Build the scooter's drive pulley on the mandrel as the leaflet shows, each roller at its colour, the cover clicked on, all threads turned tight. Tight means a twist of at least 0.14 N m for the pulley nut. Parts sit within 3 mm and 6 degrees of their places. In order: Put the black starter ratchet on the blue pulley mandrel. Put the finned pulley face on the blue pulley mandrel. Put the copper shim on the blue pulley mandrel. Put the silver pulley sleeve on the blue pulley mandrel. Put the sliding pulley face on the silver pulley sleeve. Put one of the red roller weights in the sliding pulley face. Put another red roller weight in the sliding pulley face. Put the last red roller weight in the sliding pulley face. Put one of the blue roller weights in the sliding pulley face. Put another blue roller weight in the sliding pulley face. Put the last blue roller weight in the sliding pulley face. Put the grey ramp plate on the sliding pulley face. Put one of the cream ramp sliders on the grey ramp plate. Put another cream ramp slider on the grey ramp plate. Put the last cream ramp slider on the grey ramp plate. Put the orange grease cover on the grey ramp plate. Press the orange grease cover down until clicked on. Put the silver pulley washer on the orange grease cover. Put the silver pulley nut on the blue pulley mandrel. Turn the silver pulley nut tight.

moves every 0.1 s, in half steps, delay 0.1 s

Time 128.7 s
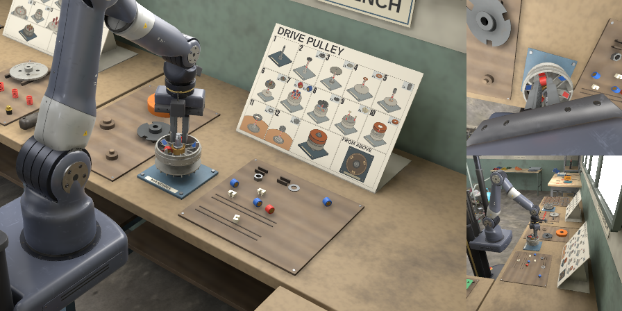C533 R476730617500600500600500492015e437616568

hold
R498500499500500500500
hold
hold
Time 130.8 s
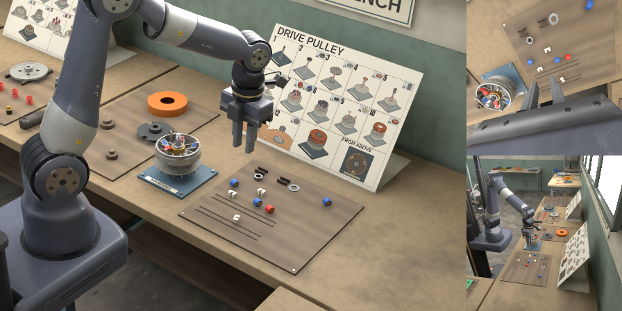C533 R518719584500600500568500426025e450617557

R563572450500534500500
R543576467499524498500
R521570485499512498500
R506558495
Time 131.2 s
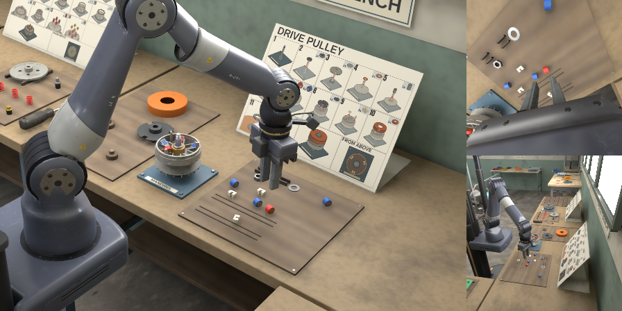C533 R528735576499600500553500415025e464624557

R498540499
R498526499
R500518500
R498512501
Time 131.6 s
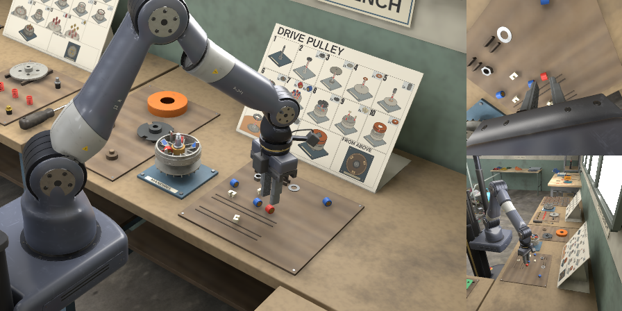C533 R528742576500600500553500415025e468627558

R498506501
hold
hold
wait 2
R498510499500498500500
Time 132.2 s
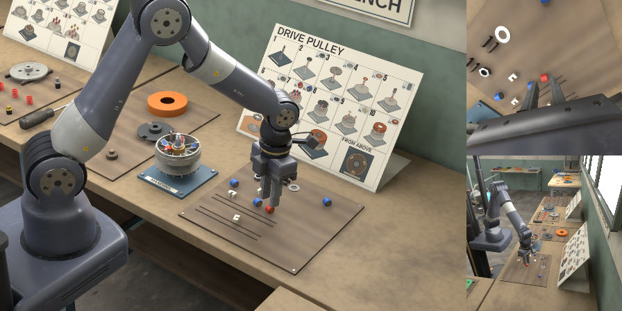C533 R528742576500600500553500415025e468627558

R497518497500494500500
R496520499
R498516499
hold
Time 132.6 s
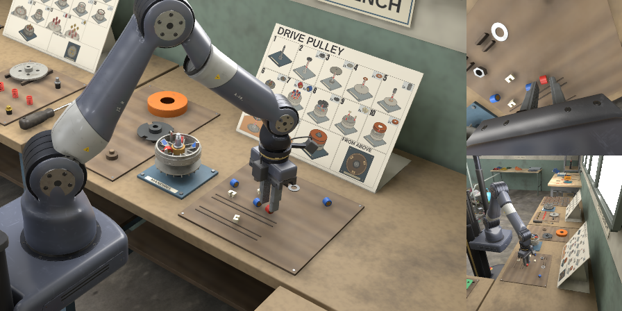C533 R528746576500600500555500416025e470628559

R498502499
R498500501500500500484
hold
hold
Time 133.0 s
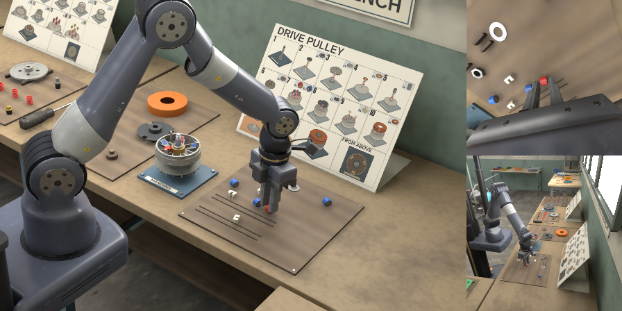C533 R528747576500600500555500416014e470629559

hold
hold
R498500499501500498495
R498500499501500498504
R498500499500500500500
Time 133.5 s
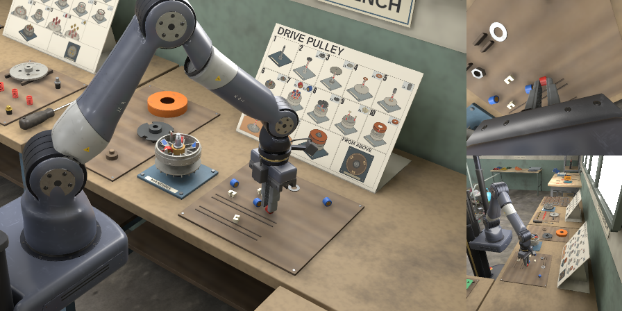C533 R528747576500600500555500416013e470628559

R498500501
hold
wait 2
R498492499
R498478501
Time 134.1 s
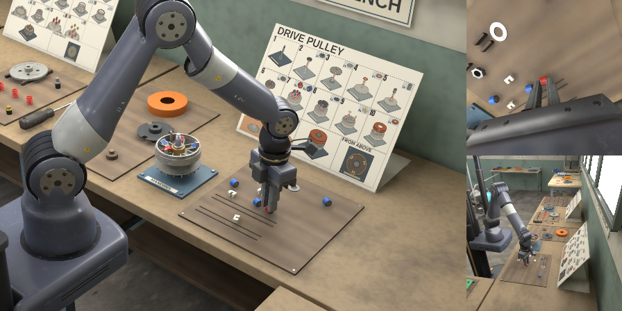C533 R528747576500600500555500416013e470628559

R494450505500504500500
R485426510500510500500
R464414523500524500500
R443414538500540500500
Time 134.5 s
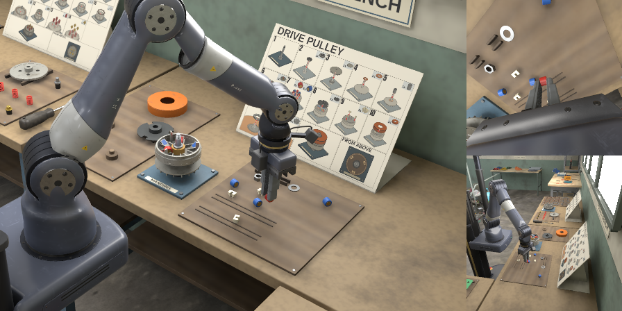C533 R527737577500600500552500415013e464624558

R418438553500556500500
R397466566500570500500
R386486575500580500500
R383498578500582500500
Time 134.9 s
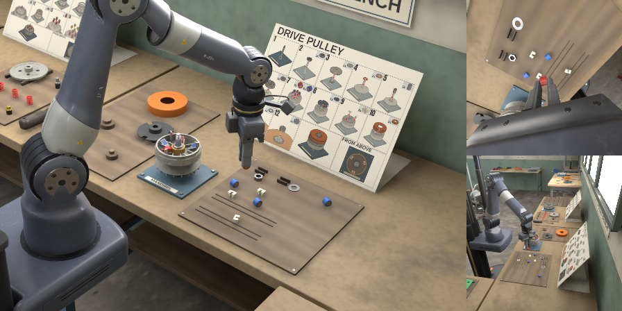C533 R507723590501600500507500400013e443615558

R389502574499578502500
R402502565499570502500
R425502551502554501500
R448502535502536501500
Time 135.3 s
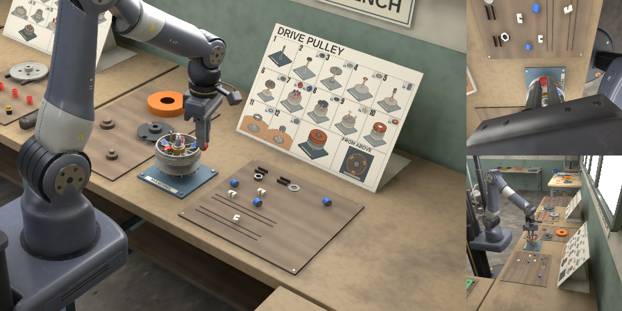C533 R485722605500600499454499411013e434613559

R472502519500520500500
R487504509500508500500
R497510503
R500518500
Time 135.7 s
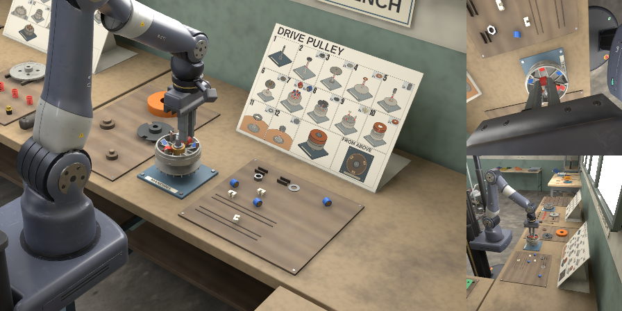C533 R480723608500600500443500418013e434613560

R498516499
R498510501
R498506501
R498506499
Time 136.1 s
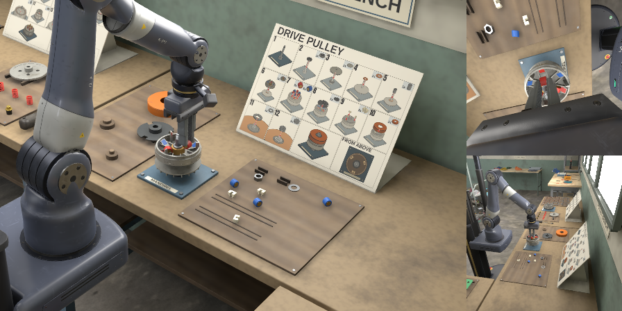C533 R480726608500600500443500418013e435614561

hold
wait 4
R498502501
R498504501
R498508501
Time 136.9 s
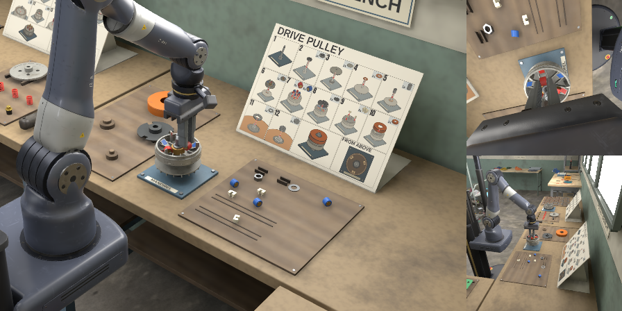C533 R480727608500600500443500418013e435614561

R498512501
R498512501
R498512499
R498510499
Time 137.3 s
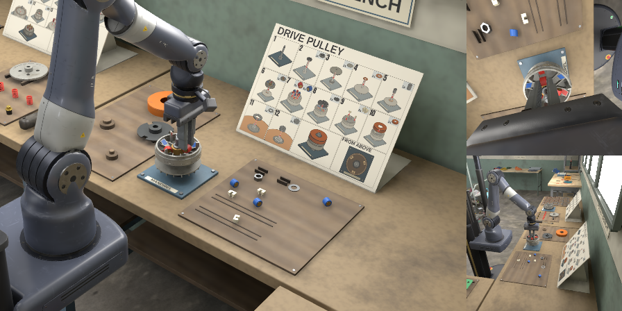C533 R480729608500600500443500418013e436614562

R499508502
R499504502
hold
hold
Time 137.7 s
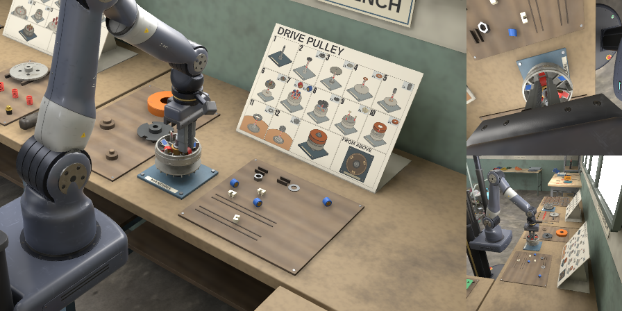C533 R480730608500600500443500418013e437615563

R498500499500500500510
R498500499500500500506
R498500501
hold
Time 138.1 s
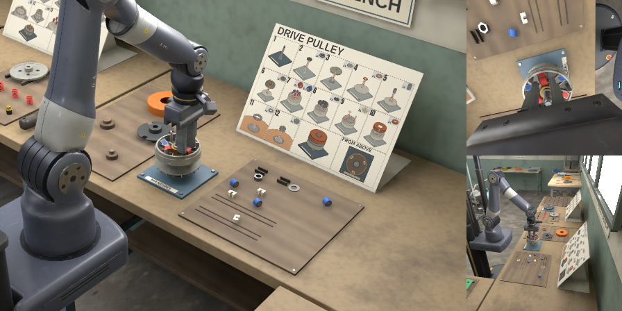C533 R480730608500600500443500418023e437615563

hold
hold
hold
hold
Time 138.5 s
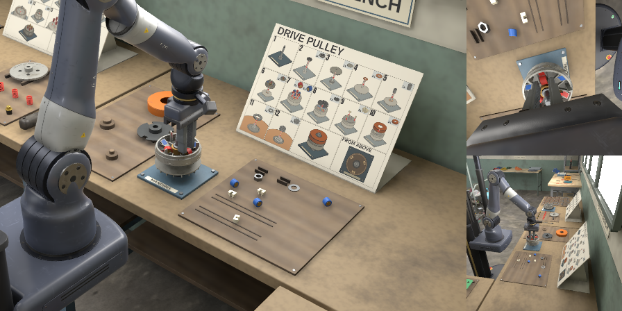C533 R480730608500600500443500418019e437615563

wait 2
R498496499
R498492499
R499480502
R501470502500498500500
R509468498500488500500
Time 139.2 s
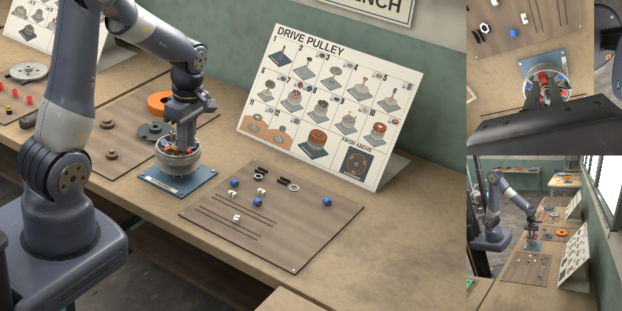C533 R480727608500600500443500418019e435614561

R520474495500474500506
R538484492500452500500
R556494487500432500500
R572500483500414500500
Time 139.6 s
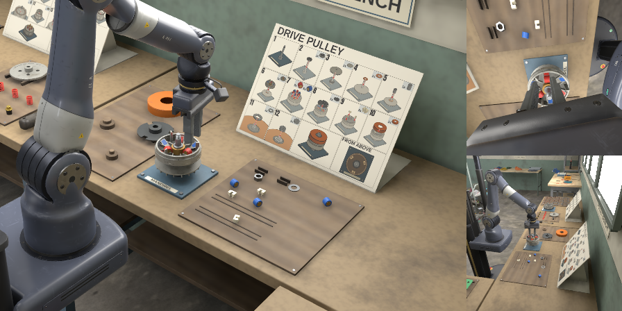C533 R487722607500600500467500406025e437614561

R578502481500402500500
R576510483500404500500
R567520486500416500500
R551534490498436499500
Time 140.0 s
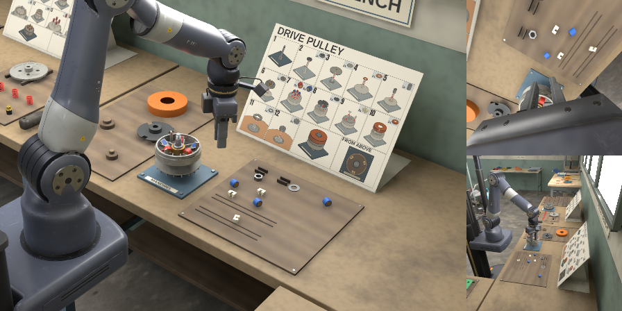C533 R503723603499600500534501406025e447618563

R531548492499460498500
R516558496501478498500
R502560499
R498552499
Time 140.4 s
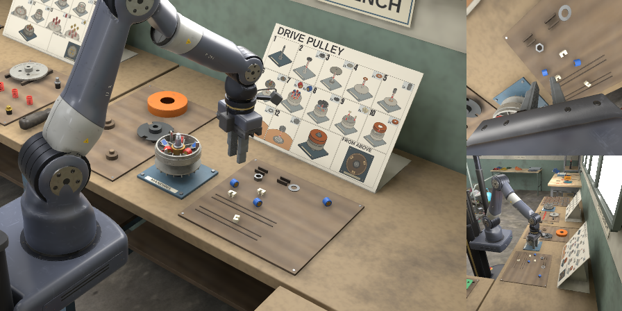C533 R510733601500600500558500418025e454621566

R498540499
R498524501
R498514501
hold
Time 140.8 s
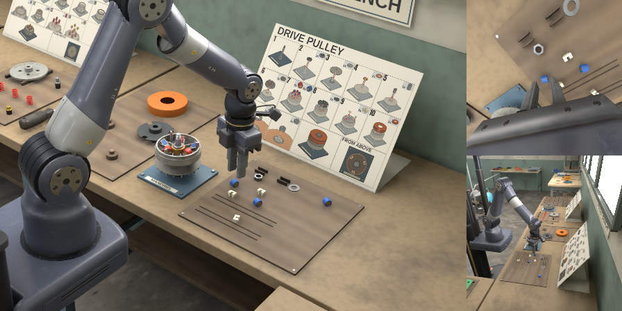C533 R510742601500600500558500418025e459624569

R498502499
hold
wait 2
R498510499
R496520499
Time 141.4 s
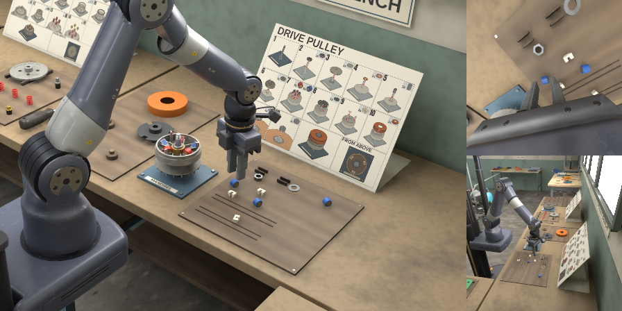C533 R510743601500600500558500418025e459625570

R496522499
R498516499
hold
hold
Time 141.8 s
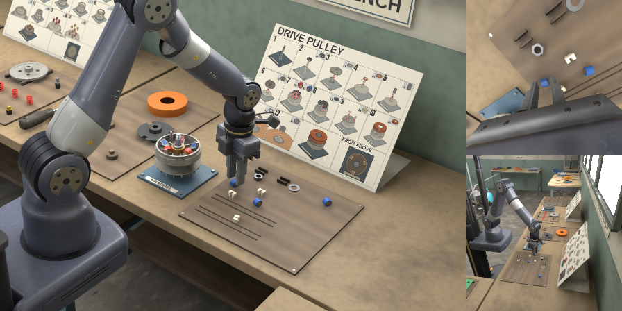C533 R510747601500600500558500418025e461626571

R498500501500500500484
hold
hold
hold
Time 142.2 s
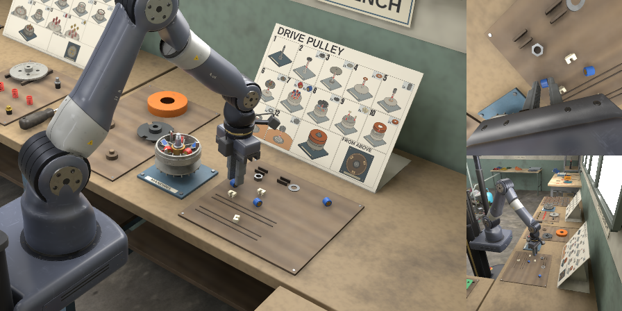C533 R510747601500600500558500418014e461626571

hold
hold
R498492499500500500495
R498480499500500500504
R494452500500496500500
